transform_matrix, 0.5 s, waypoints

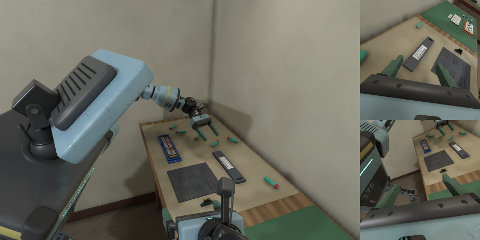R 466 -64 247, -29 82 -49, 96 27 -10, 110. L 576 492 106, 53 -65 -54, -72 -68 11, 84. Base. Camera 455 -368 623, -4 90 -44, 100 3 -2
right matrix: -0.049 0.957 -0.286 0.466 0.501 0.271 0.822 -0.064 0.864 -0.103 -0.493 0.247; gripper: 0.110
left matrix: 0.440 -0.723 0.533 0.576 -0.336 -0.683 -0.649 0.492 0.833 0.106 -0.543 0.106; gripper: 0.084
base: 0.000 0.000 0.000

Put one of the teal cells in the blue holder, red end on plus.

right matrix: -0.049 0.957 -0.287 0.465 0.500 0.272 0.822 -0.064 0.865 -0.103 -0.492 0.247
left matrix: 0.654 -0.584 0.481 0.596 -0.461 -0.812 -0.359 0.570 0.600 0.013 -0.800 0.049
